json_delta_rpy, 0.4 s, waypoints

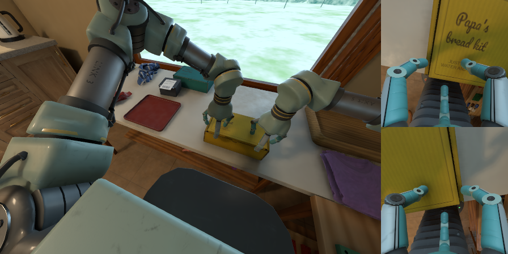R 480 -113 101, 4 0 -100, -68 -73 -3, 73, tips 0 -45 147, 39 23 147, -38 22 146. L 479 71 101, 4 0 -100, 69 -73 3, 74, tips 0 45 146, 39 -23 147, -39 -22 147. Base. Head 23 49. Camera 99 30 522, 60 26 -75, 39 -92 0

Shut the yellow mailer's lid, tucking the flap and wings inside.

{"right": {"position": {"x": 0.8, "y": 0.6, "z": -6.4}, "rotation": {"roll": -5.2, "pitch": 5.7, "yaw": 0.8}, "thumb": {"thumb_x": 0.0, "thumb_y": -0.1, "thumb_z": -0.5}, "index": {"index_x": -0.4, "index_y": -0.9, "index_z": 0.0}, "middle": {"middle_x": -0.3, "middle_y": 0.1, "middle_z": 0.0}}, "left": {"position": {"x": 0.9, "y": 0.1, "z": -6.1}, "rotation": {"roll": 5.0, "pitch": 5.8, "yaw": -1.3}, "thumb": {"thumb_x": 0.0, "thumb_y": 0.3, "thumb_z": 0.0}, "index": {"index_x": -0.3, "index_y": 0.3, "index_z": 0.0}, "middle": {"middle_x": 0.0, "middle_y": 0.3, "middle_z": 0.2}}, "base": {"forward": 0.1, "left": 0.2, "turn_left": 0.0}, "head": {"pan": -0.1, "tilt": 0.0}}
